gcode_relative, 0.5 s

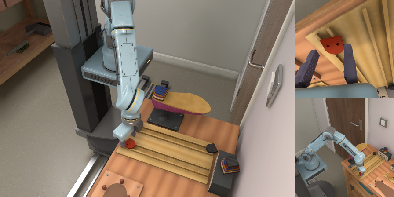R 358 -437 869, 0 1 -100, 23 97 1, 48. Base. Camera 630 -936 1635, -27 65 -71, 92 39 1

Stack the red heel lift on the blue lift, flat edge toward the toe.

G91 G1 X0.6 Y-1.5 Z-3.8 A0.0 B0.0 C0.3 S48.4
